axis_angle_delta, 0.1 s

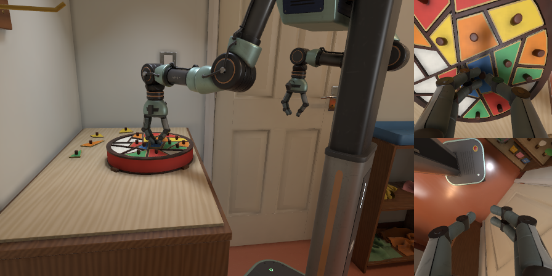R 181 -231 160, 0 0 -100, 100 -6 0, 25, tips 0 -22 146, 12 21 146, -12 21 146. L 465 306 84, 0 0 -100, -92 -38 0, 4, tips 0 11 145, 12 -12 146, -12 -8 146. Base. Camera -280 915 382, 61 -74 -29, -76 -65 3

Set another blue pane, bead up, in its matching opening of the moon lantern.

right position: 0.0 0.0 0.0; rotation: -0.43 -0.90 -0.01 0.1; gripper: 2.5; thumb: 0.0 0.0 0.0; index: 0.0 0.0 0.1; middle: 0.0 0.0 0.1
left position: 0.0 0.0 -0.1; rotation: 0.15 -0.79 0.60 0.1; gripper: 0.2; thumb: 0.0 -0.1 0.0; index: 0.0 0.2 -0.1; middle: 0.0 0.0 0.0
base: 0.0 0.0 0.0
